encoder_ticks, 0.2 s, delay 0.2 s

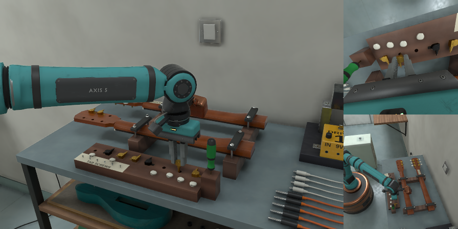R joints 45 18 80 0 82 -41, 607 -554 71, 0 0 -100, 7 100 0, 18. Base. Camera -72 -845 555, 83 37 -42, 39 -92 -4
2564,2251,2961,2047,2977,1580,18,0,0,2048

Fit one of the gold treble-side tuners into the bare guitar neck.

2538,2232,2950,2048,3008,1797,0,0,0,2048
